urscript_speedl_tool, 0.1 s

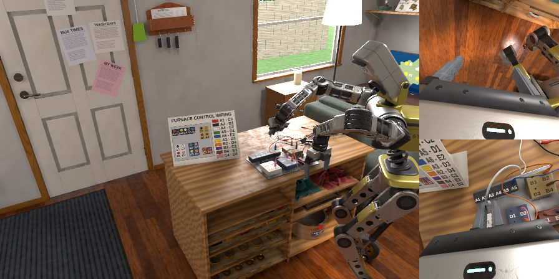R 317 779 1589, -25 84 48, 94 9 32, 11. L 469 820 1243, 0 100 0, 88 1 47, 110. Base. Camera 990, -2 45 89, 100 5 0

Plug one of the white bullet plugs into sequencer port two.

speedl(in_tool([-0.199, -0.039, 0.104, -0.03, 0.08, -0.21]), a=5) # right
rq_move(255) # right
speedl(in_tool([0.000, 0.000, 0.000, 0.00, 0.00, 0.00]), a=5) # left
rq_move(0) # left
set_base([0.000, 0.000, 0.00])
